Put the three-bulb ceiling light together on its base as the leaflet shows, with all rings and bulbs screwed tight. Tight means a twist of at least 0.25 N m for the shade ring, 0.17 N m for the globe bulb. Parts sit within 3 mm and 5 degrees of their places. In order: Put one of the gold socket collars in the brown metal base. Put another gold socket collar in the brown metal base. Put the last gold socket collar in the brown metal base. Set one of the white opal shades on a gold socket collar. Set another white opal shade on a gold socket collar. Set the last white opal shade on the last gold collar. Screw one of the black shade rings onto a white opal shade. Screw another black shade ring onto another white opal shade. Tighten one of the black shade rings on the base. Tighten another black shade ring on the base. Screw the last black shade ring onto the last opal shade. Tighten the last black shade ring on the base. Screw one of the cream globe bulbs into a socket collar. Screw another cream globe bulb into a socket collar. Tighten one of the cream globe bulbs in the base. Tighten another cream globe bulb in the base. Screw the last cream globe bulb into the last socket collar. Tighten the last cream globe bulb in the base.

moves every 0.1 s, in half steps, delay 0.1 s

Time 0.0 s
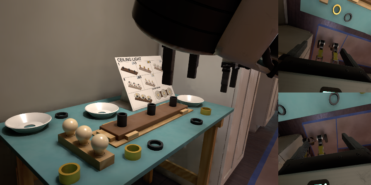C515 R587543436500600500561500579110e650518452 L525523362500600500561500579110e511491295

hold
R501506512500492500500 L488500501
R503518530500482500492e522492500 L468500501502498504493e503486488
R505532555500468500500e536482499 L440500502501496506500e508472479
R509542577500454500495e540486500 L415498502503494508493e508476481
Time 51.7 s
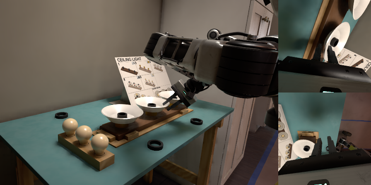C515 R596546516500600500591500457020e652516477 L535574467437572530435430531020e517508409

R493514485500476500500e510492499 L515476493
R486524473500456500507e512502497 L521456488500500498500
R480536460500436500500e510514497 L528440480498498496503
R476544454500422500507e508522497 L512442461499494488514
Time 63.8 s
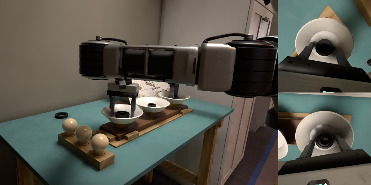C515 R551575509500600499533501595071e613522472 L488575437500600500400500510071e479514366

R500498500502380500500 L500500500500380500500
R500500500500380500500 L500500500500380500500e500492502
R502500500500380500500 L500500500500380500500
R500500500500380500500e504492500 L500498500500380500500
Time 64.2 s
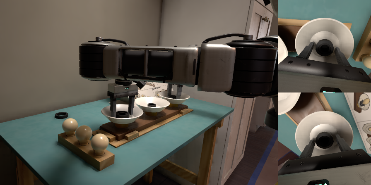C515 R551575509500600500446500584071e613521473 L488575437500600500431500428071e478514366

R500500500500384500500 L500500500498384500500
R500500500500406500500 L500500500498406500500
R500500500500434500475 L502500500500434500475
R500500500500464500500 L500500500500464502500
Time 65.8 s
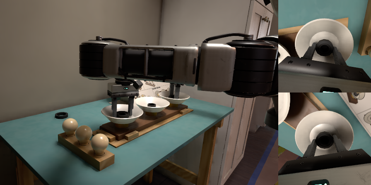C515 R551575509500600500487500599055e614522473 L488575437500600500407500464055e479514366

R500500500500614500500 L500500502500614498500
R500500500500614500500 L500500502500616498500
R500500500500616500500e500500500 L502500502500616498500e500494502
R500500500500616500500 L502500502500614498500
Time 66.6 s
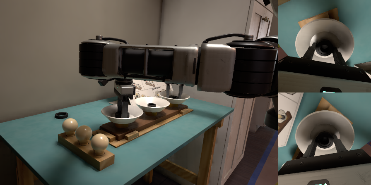C515 R551576509500600500600500499055e613524472 L488575437499600501477499597055e478514366

R500500500500614500500 L502500500498616500500
R500500500500614500500 L502500500498614500500
R498500500500616500500 L502500500498614500500
R498500500500616500500 L502500500498616500500
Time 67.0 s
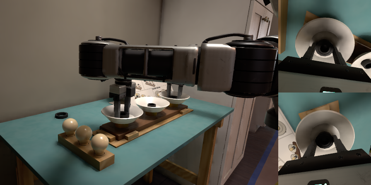C515 R551576509500600500565500424055e613524472 L488576437500600501559500581055e478514366

R500500500500606500500 L502500498498608500500e500492500
R500500500500566500500 L502500498498566500500
R500500500500524500500 L502500498498524500500
hold
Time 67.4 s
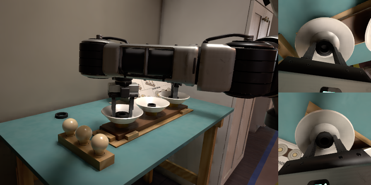C515 R551576509500600500499500400055e613526472 L488576437500600500597500523055e478513366

hold
R498500500500500500515 L500500498500500500515
hold
hold
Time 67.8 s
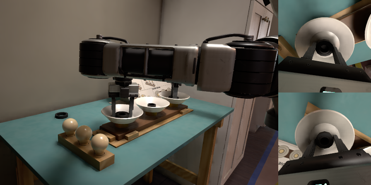C515 R551576509500600500498500400070e612526472 L488576437500600501598500521062e478513366

L500500500
R502500500500492500500 L500500500498490500500
R502500500500450500500 L500500500498450500500
R500500500500406500500e504490502 L500500500500406500500
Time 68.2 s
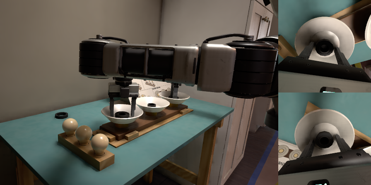C515 R551576509500600500500500400070e612526472 L488576437500600500597500523070e479513366

R500500500500384500500 L500500500500384502500
R500500500500380500500 L500500500500380502500
R500500500500380500500 L500500500500380500500
R500498500500380500500 L500500500500380500500
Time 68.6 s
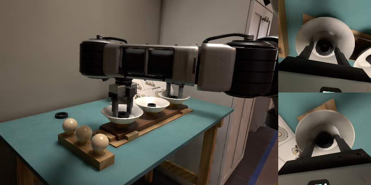C515 R551576509500600500571500429070e613525472 L488576437500600500552500585070e479514366

R500500500500380500500e502492502 L500500500500380500500
R500500500500380500500 L500500500500380500500
R500500502500380500500 L500500500500380500500
R500500500500380500500 L500500500500380502500
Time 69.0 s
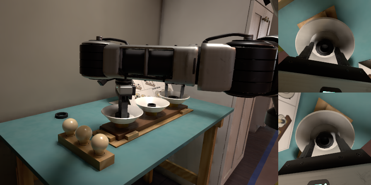C515 R551576509500600500599500511070e613524472 L488576437500600500466500594070e479514366

R500500500500380500500e502490502 L500500500500380502500e500494500
R500500500500380500500 L500500500500380500500
R500500500500380500500 L500500500502380500500
R500500500500380500500 L500500500500380500500
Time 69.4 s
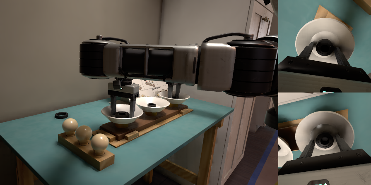C515 R551576509500600500553500585070e614522473 L488576437500600500405500532070e479514366

R500500500500380500500 L500500500500380500500
R500500500500380500500 L500500500500380500500
R500500500500380500500e500490502 L500500500500380500500
R500500500502380500500 L500500500500380500500e500494502
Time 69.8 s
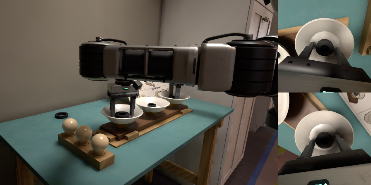C515 R551576509500600500466500594070e613522473 L488576437500600500416500446070e479515366

R500500500502380500500 L500500500500380500500
R500500500500384500500 L500498500500384500500
R500498500500406500500 L500500500498406500500
R500500500500434500476 L500502500498432500476
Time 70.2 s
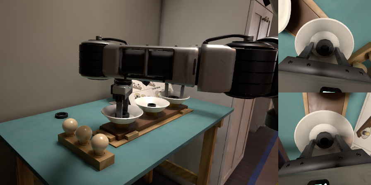C515 R551576509500600500406500533070e614521473 L488575437500600501489501401070e478514366

R500500500500464500500 L500500500500464500500
R500500500 L500500500
hold
R500500500500508500500 L500500500500508500500
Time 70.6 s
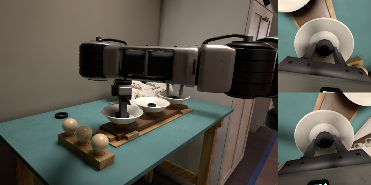C515 R551576509500600500400500502055e614521473 L488576437500600500521500402055e479514366

R500500500500548500500e500496500 L500500500500548500500
R500500500500592500500 L500500500500590500500
R500500500500610500500 L500500500500610500500
R500500500500614500500 L500500500500614500500
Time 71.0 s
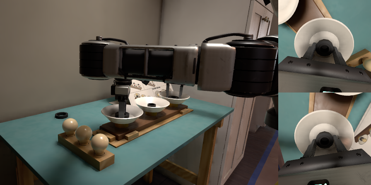C515 R551576509500600500407500536055e614521473 L488576437500600500487500401055e479514366

R500500500500614500500e500500500 L500500500500614500500
R500500500500614500500 L500500500500614500500
R500500500500614500500 L500500500500616500500
R500500500500616500500 L500500500500616498500
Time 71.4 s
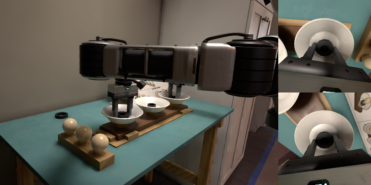C515 R551576509500600500466500594055e614521473 L488576437500600500417500445055e479514366

R500500500500616500500 L500500500500614498500
R500500500500614500500e500500500 L500500502500614498500
R500500500500614500500 L502500502500614498500
R500500500500614500500 L502500500500614498500
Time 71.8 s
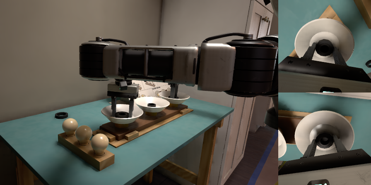C515 R551576509500600500549500587055e613522473 L488576437499600500404499527055e479515366

R500500500500614500500 L502500500500614498500e500492502
R500500500500614500500 L502500500500616498500
R500500500500616500500e500500500 L502500500498616498500
R500500500500616500500 L502500500498614500500
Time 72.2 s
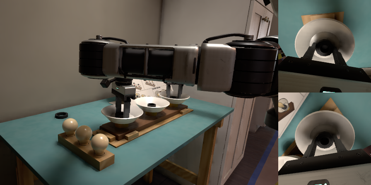C515 R551576509500600500598500520055e613524472 L488576437500600501457499590055e478514366

R500500500500614500500 L502500500498614500500
R500500500500614500500 L502500500498616500500
R500500500500614500500 L502500500498616500500
R500500500500614500500e498500500 L502500500498614500500
